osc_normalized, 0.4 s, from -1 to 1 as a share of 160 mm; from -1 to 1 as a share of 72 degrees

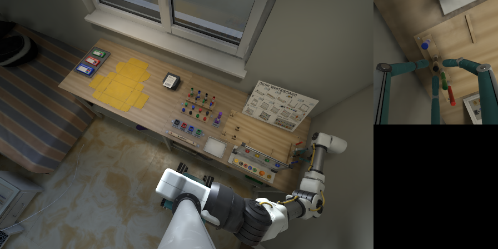R 546 -592 116, 0 1 -100, 82 58 0, 32, tips 0 -22 199, 20 11 199, -20 11 199. Base. Camera 27 12 1254, 33 16 -93, 42 -91 -1

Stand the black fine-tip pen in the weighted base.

[-0.001, 0.000, -0.019, -0.003, 0.001, 0.001, 0.63, 0.000, 0.000, 0.000, 0.000, 0.000, 0.000, 0.000, 0.000, 0.000, 0.000, 0.000, 0.000]
